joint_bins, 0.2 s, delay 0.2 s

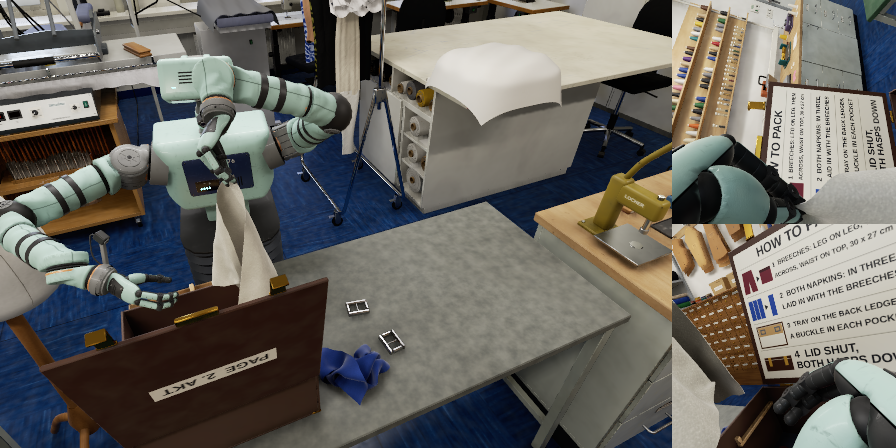R joints 68 75 -53 102 145 -36 34, 539 -132 285, -23 88 -41, 97 25 0, 42, tips 13 12 104, 18 66 105, 4 67 105. L joints 127 45 -61 87 107 -112 62, 531 31 519, 42 32 -85, -80 57 -18, 0, tips 11 -41 104, 18 -41 105, 3 -41 105. Torso joints 223. Base. Camera 1250 46 935, -77 20 -61, 27 96 -2

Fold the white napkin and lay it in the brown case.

128 128 128 128 128 128 128 132 128 128 128 128 128 128 128 128 128 122 129 137 128 129 135 101 0 128 128 128 128 128 128 128 128 128 128 128 128 128
